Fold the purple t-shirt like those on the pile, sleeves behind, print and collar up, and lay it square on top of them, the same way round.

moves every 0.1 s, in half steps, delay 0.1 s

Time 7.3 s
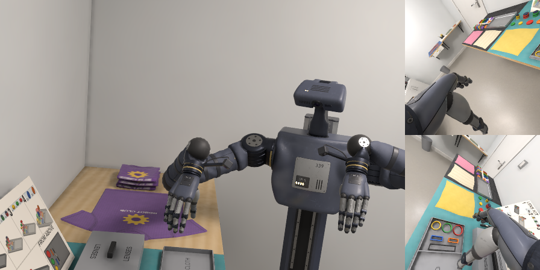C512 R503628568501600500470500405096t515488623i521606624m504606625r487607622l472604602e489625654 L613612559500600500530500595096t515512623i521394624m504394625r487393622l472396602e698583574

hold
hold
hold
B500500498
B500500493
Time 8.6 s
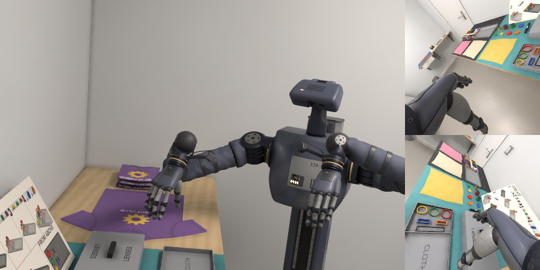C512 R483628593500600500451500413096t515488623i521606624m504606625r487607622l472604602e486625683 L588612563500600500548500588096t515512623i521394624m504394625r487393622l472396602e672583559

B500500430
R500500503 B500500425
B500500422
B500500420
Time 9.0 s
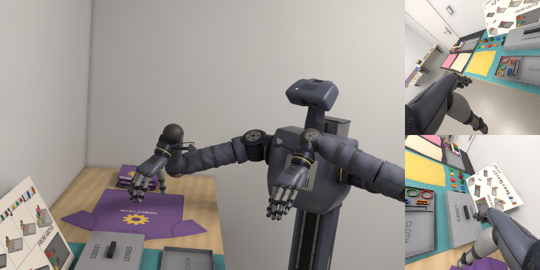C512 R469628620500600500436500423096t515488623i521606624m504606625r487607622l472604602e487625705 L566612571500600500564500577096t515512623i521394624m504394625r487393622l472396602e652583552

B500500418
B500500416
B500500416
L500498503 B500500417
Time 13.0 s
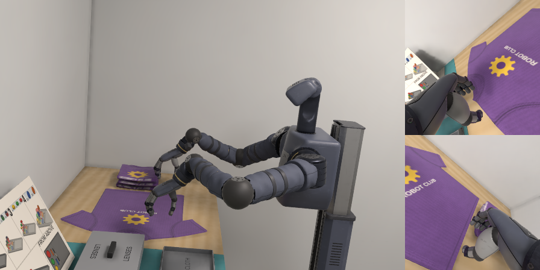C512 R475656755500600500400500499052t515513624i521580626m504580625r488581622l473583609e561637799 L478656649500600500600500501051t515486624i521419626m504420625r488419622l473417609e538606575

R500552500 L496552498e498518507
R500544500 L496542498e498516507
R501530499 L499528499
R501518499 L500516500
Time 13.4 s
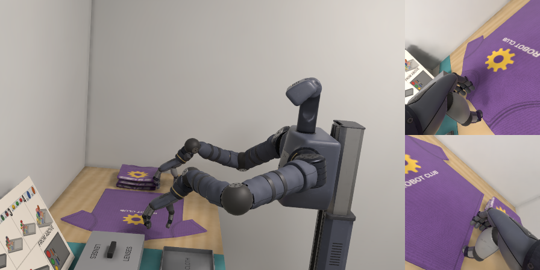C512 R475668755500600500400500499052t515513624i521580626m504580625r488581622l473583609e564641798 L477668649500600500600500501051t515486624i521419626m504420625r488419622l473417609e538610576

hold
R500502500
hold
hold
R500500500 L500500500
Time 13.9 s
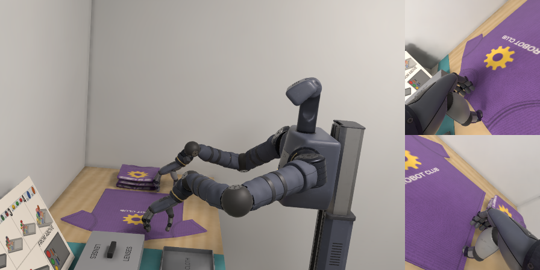C512 R475670755500600500400500499052t515513624i521580626m504580625r488581622l473583609e565642798 L477670649500600500600500501051t515486624i521419626m504420625r488419622l473417609e538612576

R500506500 L500504500
R500512500 L500510503
R500514500 L500510503
R500514500 L500508503
R500516500 L501506501
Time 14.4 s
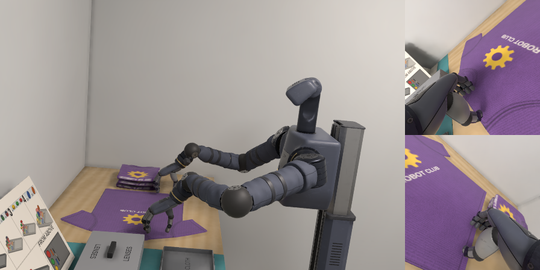C512 R475672755500600500400500499052t515513624i521580626m504580625r488581622l473583609e566642798 L477671649500600500600500501051t515486624i521419626m504420625r488419622l473417609e538612577

R500516500 L501506501
R501512499 L500506500
R501508499 L500506500
R500508500 L500506500
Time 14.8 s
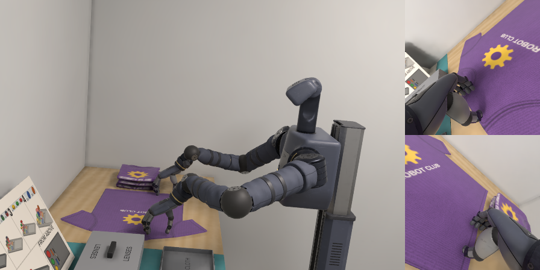C512 R475675755500600500400500499052t514513624i521580626m504580625r488581622l473583609e566643798 L477673649500600500600500501051t515486624i521419626m504420625r488419622l473417609e538613577

R500508500t501500500 L499506501
L499506501
Rm500501501 L499508501
Rt501501501 L500508500
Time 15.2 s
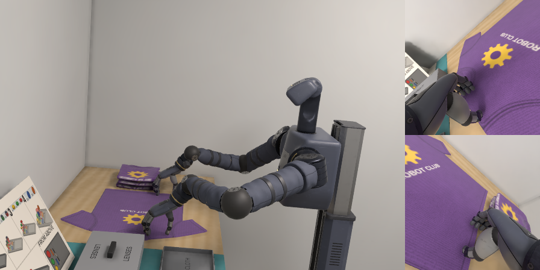C512 R475675755499600500400499499052t514513624i521580626m504580625r488581622l473583609e566644798 L477674649500600500600500501051t515486624i521419626m504420625r488419622l473417609e538614577

L499506499
L499508499
hold
Rt502500500i500500499m500501500 L500506500499498499500
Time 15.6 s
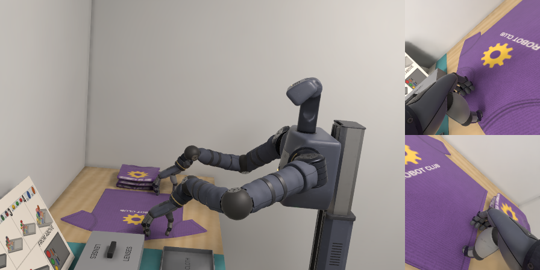C512 R475675755499600500400499499052t514513625i521580626m504580625r488581622l473583609e566643798 L477675649499600501600501501051t515486624i521420626m504420625r488419622l473417609e538614577

Lt500501501m500499501
Rm500502500
hold
Rt501504500i500496501m500497501r500496500l500495500 Lt500496500i500504500m500504500r500504500l500505500
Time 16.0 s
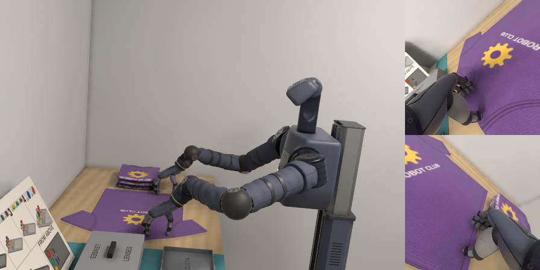C512 R475675755500600500400500499052t515513625i521581625m504580625r488581622l473583609e566643798 L477675649499600500600501502051t515486625i521420626m504420625r488419622l473417609e538614578

Rt500505500i500495501m500495501r500495500 Lt500495500i500505500m500505500r500505500l500506500
Rm500495500r500495500l500494500 L499508499i500505500m500505500r500505500
Rt500505500i500495500m500494500r500495500l500495500 Lt500495500i500506500m500505500r500505500l500505500
Rt500505500i500494500m500494500r500495500l500495500 L500510500t500495500i500506500m500505500r500505500l500506500
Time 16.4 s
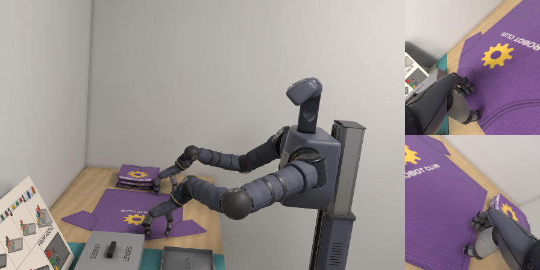C512 R475675755500600500400500499045t515516625i521576626m504576625r488576622l473577609e566643798 L477675649500600500600500502045t515484625i521424626m504424625r488424622l473423609e538614578

Ri500494500r500495500l500495500 Li500506500m500505500r500505500
Rt500505500i500494500m500495500r500495500l500495500 Lt500494500i500506500m500505500r500505500l500505500
Rt500506500i500494500m500495500r500495500l500495500 Lt500494500i500506500m500505500r500505500l500505500
Rt500506500i500494500m500495500r500495500l500495500 L499508499t501493500i500507500m500505500r500505500l500505500
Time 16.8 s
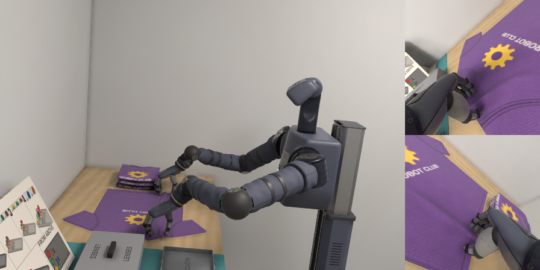C512 R475675755500600500400500499035t515519625i521569626m504569625r488569622l473570609e566643798 L477674649500600500600500502034t514480625i521430626m504431625r488431622l473430609e538614578

Rt500507500i500494500m500495500r500495500l500495500 Lt501493499i500507499m500505500r500505500l500505500
Rt500507500i500493500m500495500r500495500l500495500 L499510499t500492499i500507499m500505500r500505500l500505500
Rt501508499i500493499m500495500r500495500l500495500 Lt500493499i500507499m500505500r500505500l500505500
Rt501508499i500493499m500495500r500495500l500495500 Li500505500m500505500r500505500l500505500
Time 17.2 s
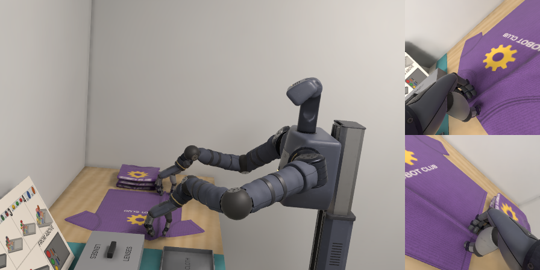C512 R475674755500600500400500499024t514524625i521563626m504564625r488564622l472565609e566643798 L477675649500600500600500502022t515474624i521437625m504437625r488436622l473436609e538614578

Rt500508499i500493499m500495500r500495500l500495500 Lt500495500i500504500m500505500r500505500l500505500
R500508500i500495500m500495500r500495500l500495500 Lt500496500i500504500m500504500r500505500l500505500
Rt500505500i500495500m500495500r500494500l500495500 Lt500496500i500505500m500504500r500505500l500505500
Rt500505500i500495500m500495500r500494500l500495500 Lt500495500m500504500r500505500l500505500
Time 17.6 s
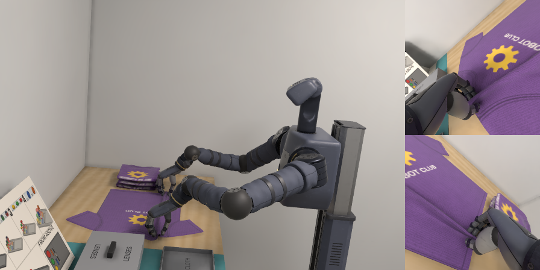C512 R475675755500600500400500499011t515531624i521557626m504558625r488558622l472559609e566643798 L477675649499600500600500502012t515469624i521442625m504442625r488442622l472442609e538614578

Rt500505500i500494500m500495500r500494500l500495500 Lt500495500i500505500m500504500r500505500l500505500
R501510501t500506500i500493499m500495500r500494500l500495500 L501510499t500495500i500505500m500505500r500505500l500505500
Rt500507500i500492498m500495500r500494500l500495500 Lt500494500i500505500m500505500r500506500l500505500
Rt500502500m500494500l501496500 Lt500494500i500506499m500505500r500506500
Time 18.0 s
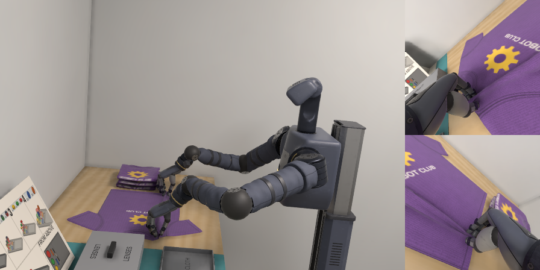C512 R475674755499600500400499499004t515534625i521553626m504553626r488550622l472552609e566643798 L477675649499600500600501502003t515465625i521447626m504447625r488448622l472448609e538614578

R500510500t500502499i500497499m500494499 Lt500493499i500506498m500505499
Rt501517495i499491497m500495498 Lt500495499i500504499m500502499
Rt503529489i498485494m501494496l500499500 Lt501482494i499511496m500505497
Rt504539482i497480490m501492494 L501510499t503471488i498517493m501508496
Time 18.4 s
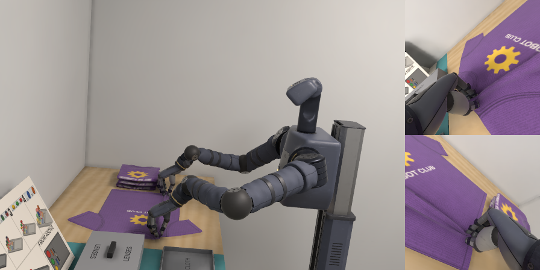C512 R475674755500600500400500499001t515535625i522551626m504550626r488547622l473549609e566643798 L477674649499600500600501502002t515464626i522447626m504448626r487453622l472451609e538614578

Ri497480491 Lt504463482i497521490m501511494
R500508500m500490495 Lm501511495
R499508501i497479490 Li493519491
Rm501490495 L500508500i496521491
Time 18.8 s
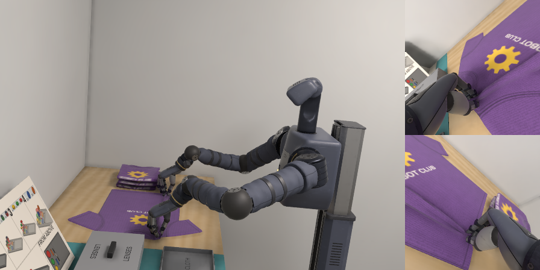C512 R475674755500600500400500499000t514536625i521552626m503551626r488547622l472549609e566644798 L477674649499600500600501502000t515463625i523448626m505448626r487453622l472451609e538614578

Rt505536483
Li497522490
hold
hold
R499510501 L500510500
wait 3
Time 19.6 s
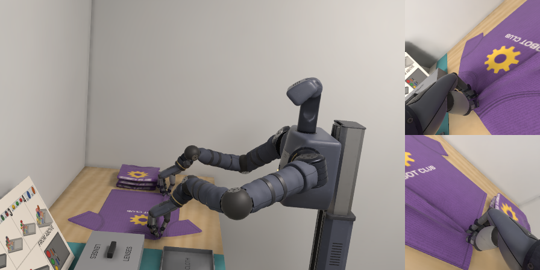C512 R475674755500600500400500499000t515537625i521552626m503551626r488547622l472549609e566643798 L477674649499600500600501502000t515463625i522448626m505448626r487453622l472451609e538614578

L500508500
R499508501
hold
hold
L500510500
hold
hold
R499510501 L500508500
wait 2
R499506501 L499506499
R499502501 L499502499
R499494501 L499494499
R500484500 L499484499
R500472500500498500500 L499470499
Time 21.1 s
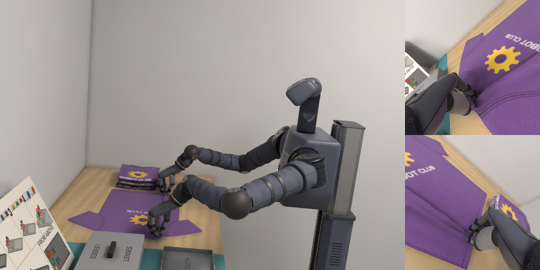C512 R475674755500600500400500499000t515537625i521553626m503551626r488547622l472549609e566643798 L477674649500600500600500502000t515463625i522448626m505448626r487453622l472451609e538614577

R500462500 L499462499500502500500
R500456500 L500458497
R500456500 L500456497
R500456500 L500456497
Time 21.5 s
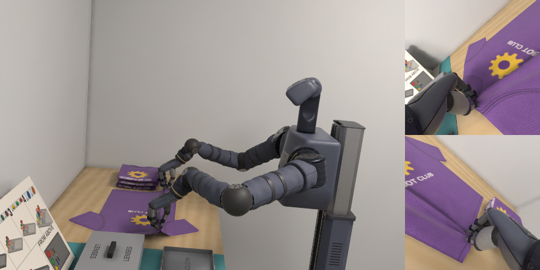C512 R475666755500600500400500498000t515537625i521553626m503551626r488547622l472549609e564641798 L477665649500600500600500501000t515463625i522448626m505448626r487453622l472451609e538611576

R500454500 L499454499
R500454500 L500454497e499470496
R499454499501500501500 L500454497e500472494
R500454497 L500456497
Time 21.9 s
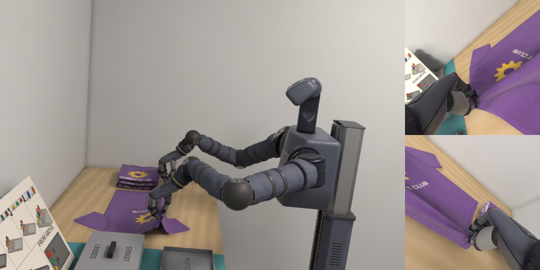C512 R475654755500600500400500498000t515537625i521553626m503551626r488547622l472549609e560637798 L477654648500600500600500501000t515463625i522448626m505448626r487453622l472451609e538605575

R500454497 L500456497
R500456497 L500454497500500503500
R500456497500500503500 L500454494
R500454497 L502456496500500503500
